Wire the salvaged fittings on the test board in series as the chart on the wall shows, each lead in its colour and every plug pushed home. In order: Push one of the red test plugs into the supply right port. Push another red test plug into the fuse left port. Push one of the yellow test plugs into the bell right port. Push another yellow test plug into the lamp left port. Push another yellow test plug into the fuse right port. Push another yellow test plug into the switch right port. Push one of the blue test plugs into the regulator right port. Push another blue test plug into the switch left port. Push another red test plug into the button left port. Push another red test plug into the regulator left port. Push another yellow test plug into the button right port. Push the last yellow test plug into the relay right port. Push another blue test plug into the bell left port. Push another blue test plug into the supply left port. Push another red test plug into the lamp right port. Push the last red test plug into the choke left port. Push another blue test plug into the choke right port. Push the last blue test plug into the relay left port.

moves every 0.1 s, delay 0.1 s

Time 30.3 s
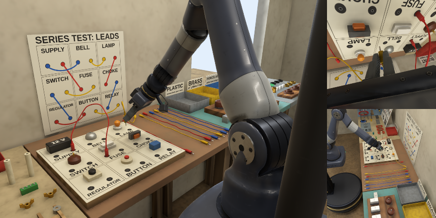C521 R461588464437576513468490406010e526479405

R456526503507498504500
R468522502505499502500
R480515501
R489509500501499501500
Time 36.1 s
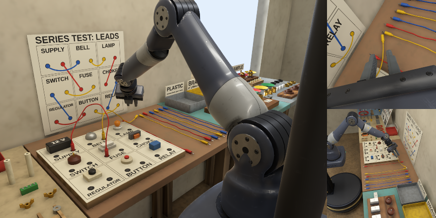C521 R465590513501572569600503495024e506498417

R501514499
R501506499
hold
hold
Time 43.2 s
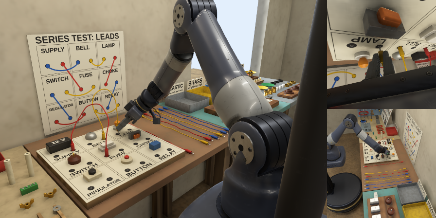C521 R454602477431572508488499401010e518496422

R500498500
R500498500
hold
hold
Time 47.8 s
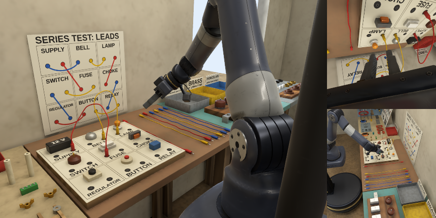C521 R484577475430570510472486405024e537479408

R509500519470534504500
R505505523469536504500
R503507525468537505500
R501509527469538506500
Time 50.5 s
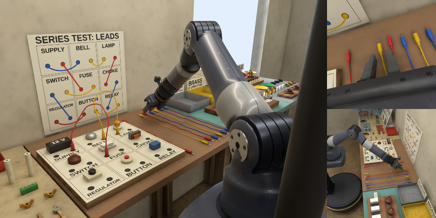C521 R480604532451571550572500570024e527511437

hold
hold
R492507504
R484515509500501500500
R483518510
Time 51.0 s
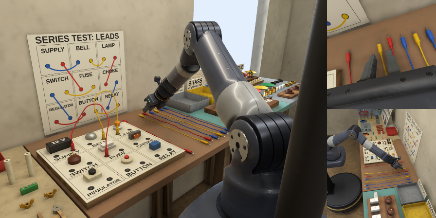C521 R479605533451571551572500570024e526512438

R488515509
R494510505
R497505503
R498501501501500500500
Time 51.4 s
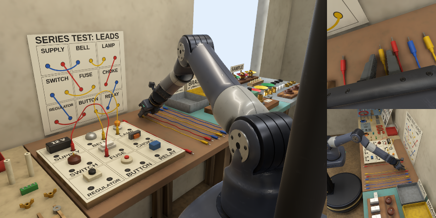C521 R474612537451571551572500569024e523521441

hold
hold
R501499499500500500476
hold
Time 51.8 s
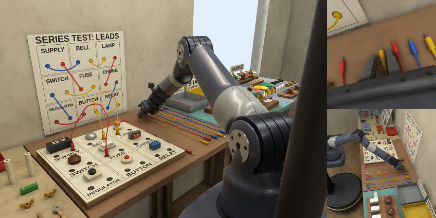C521 R473613538451571551572500569024e522522442

hold
hold
hold
hold
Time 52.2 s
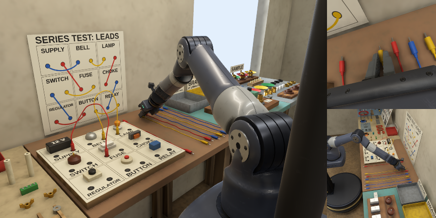C521 R473613538451571551572500569010e522522442

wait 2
R501494499501499499500
R502487498502497496500
R505476495506493489500
R509465491509489482500
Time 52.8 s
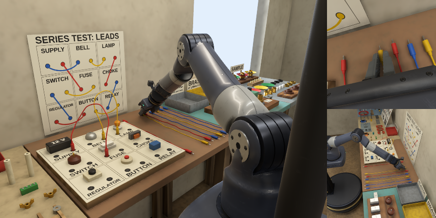C521 R474609537453572551570495572010e522520441

R514453484513485473500
R518446478516481466500
R518444473517479463500
R519446468517478461500
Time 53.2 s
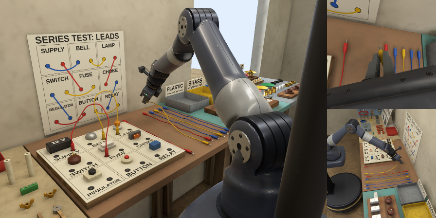C521 R479589530472577557539455580010e522503430

R516451463517477460500
R513457459516476461500
R509464454516475461500
R505471451515474462500
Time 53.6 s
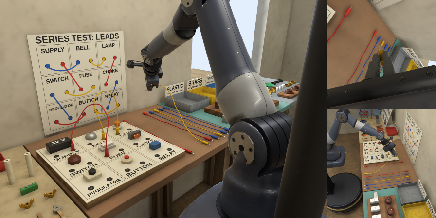C521 R485568513493572569475431568010e523484411

R498480447514472463500
R493489443513471464500
R488500440511471467500
R483510439508471471500
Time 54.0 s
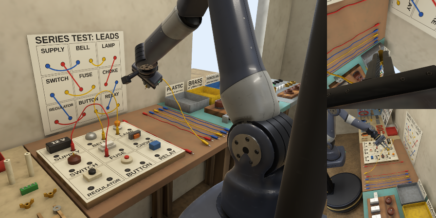C521 R483561490497558581419451532010e525474392

R479521439504474477500
R477529442501477482500
R476538445497480486500
R477544449494484488500
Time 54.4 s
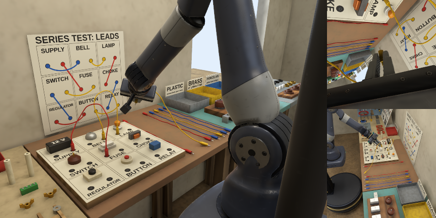C521 R473570464485557581402480496010e524471383

R479548457493488489500
R482548465493490490500
R487542475494493492500
R491534484495496494500
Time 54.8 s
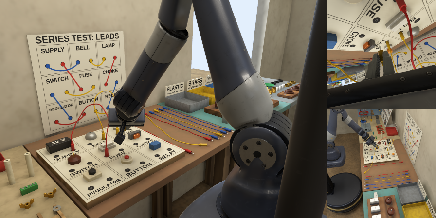C521 R464590447481567572402494480010e512476384

R495522492497498496500
R498512497498499498500
R500505499
hold
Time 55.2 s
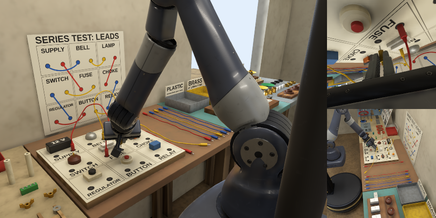C521 R462599444483571568403498477010e504481386

hold
hold
hold
hold
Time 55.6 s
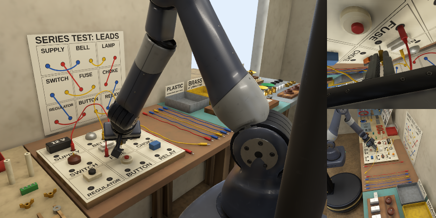C521 R462599444483571568403498477010e503481386

R501500501
hold
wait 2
R501502500501500499500
R501505500501499497500
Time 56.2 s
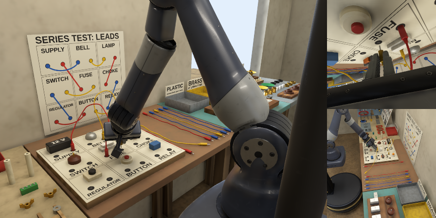C521 R462600444483571568403498477010e503481386

R501506500
R501505500
R501504500
R501505500
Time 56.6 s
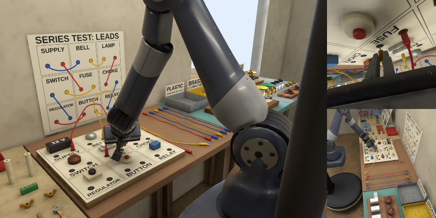C521 R462602444484571569403501476010e501483387

R501507500
R501509500
R501509500
R501509500
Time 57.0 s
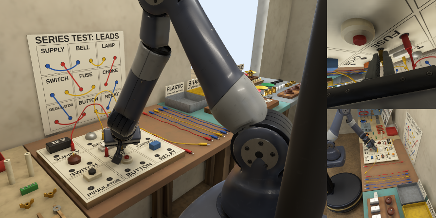C521 R462604444484570569403501476010e499484388

hold
hold
R501502500
R501498500
hold
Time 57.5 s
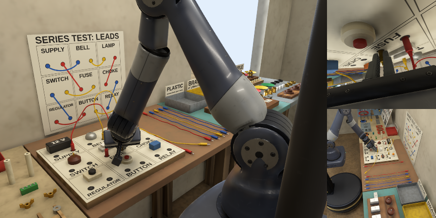C521 R462605444484570569403501476010e498485388

hold
R501499500
R501501500500501500514
hold
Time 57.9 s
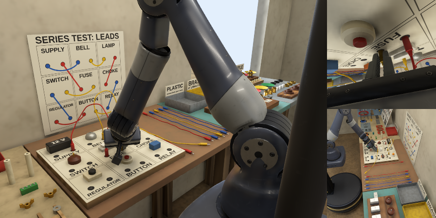C521 R462605444484571569403501476010e499485388

R501501500
hold
R501499500
R502494497
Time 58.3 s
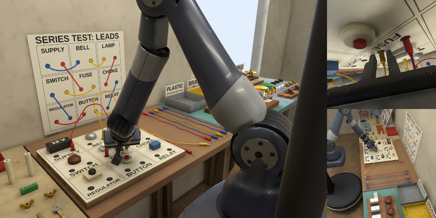C521 R462606444485571569403501477024e498485388

R503488492
R504479483501500501500
R506471475
R509462466501500500500
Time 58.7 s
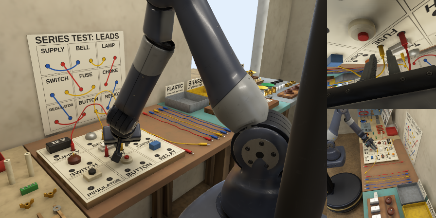C521 R463599439484570569403501477024e502481384

R512458462501499498500
R516461466501497493500
R520467475501494488500
R525478493501492480500
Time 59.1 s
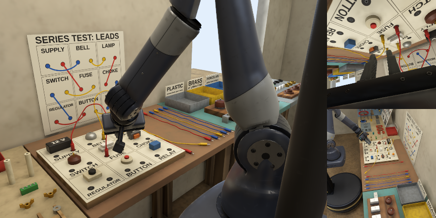C521 R468582424486570570404508474024e518471371

R530486509501490472500
R535493523499490466500
R539497532496491463500
R541501537491492462500
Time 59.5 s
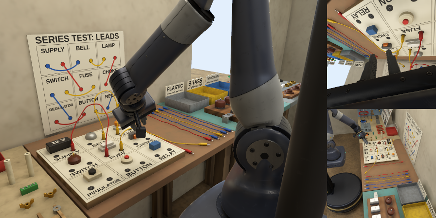C521 R482576429507573568420546460024e527468369

R542503538487493462500
R541506538482494464500
R539509537477494467500
R538512537472494471500
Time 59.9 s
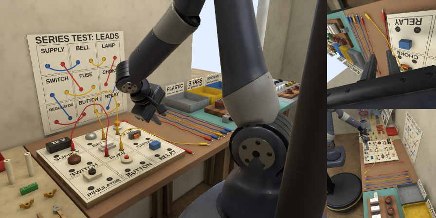C521 R499578445541574553458567439024e522471379

R536515536468493474500
R533519532465492479500
R530523528463491483500
R524525520466492489500
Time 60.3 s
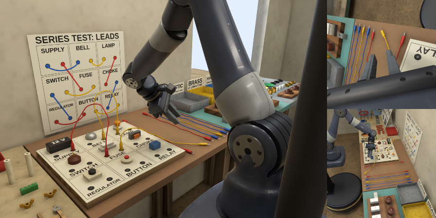C521 R514586459563575520485537408024e516479398

R518524513472493494500
R511518507482495497500
R506512503490497498500
R503506500
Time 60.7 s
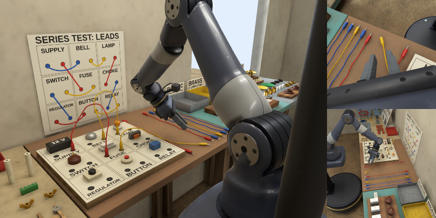C521 R521595464568573498496502400024e513491414

hold
hold
hold
R506503500
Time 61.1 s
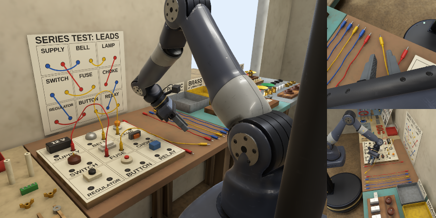C521 R521596464569573497496500400024e513492416

R512507500
R518513500500500499500
R523519499500500498500
R527524498500500498500
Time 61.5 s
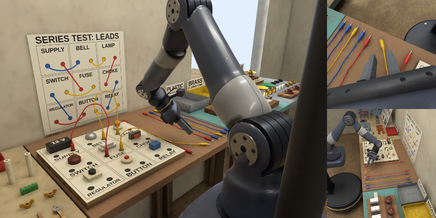C521 R527600464569572497496500400024e514493417

R527524498
R522520499500500499500
R515515499
R509509499
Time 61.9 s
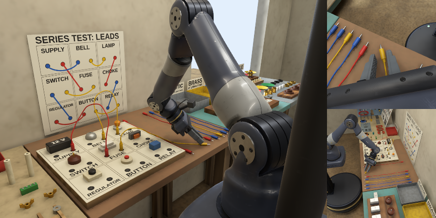C521 R537610463571570497496500400024e516497423

R505505498
R502502499
hold
R500499500500500500476
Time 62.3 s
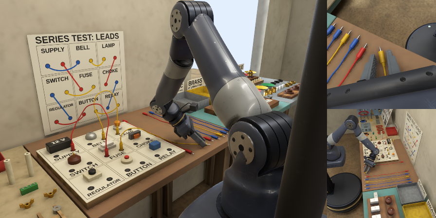C521 R539612463571570497496500400024e517499424

hold
hold
hold
hold
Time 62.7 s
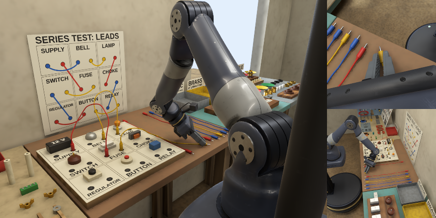C521 R539612463571570497496500400010e517499424

hold
R498495498502500500500
R495490496506500500500
R490482491513500502500
R483475484520501504500
